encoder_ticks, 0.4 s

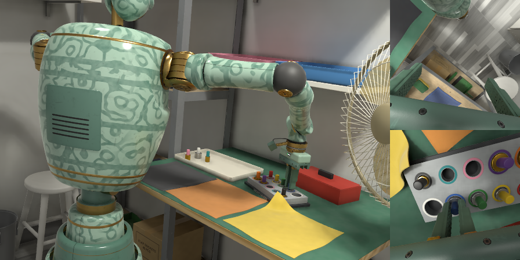R joints 75 104 -100 104 -109 65 -149, 275 -578 54, 1 2 -100, 76 65 2, 13. L joints 108 49 -91 138 132 -108 124, 341 169 232, 0 0 -100, 0 100 0, 110. Torso joints 281. Base. Camera -1096 -669 519, 93 30 -22, 33 -94 8
2904,3231,912,3228,811,2786,353,13,3276,2602,1009,3615,3549,815,3457,110,281,0,0,2048

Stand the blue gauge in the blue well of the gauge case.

2904,3232,913,3230,810,2787,354,31,3276,2602,1009,3616,3549,815,3457,110,281,0,0,2048
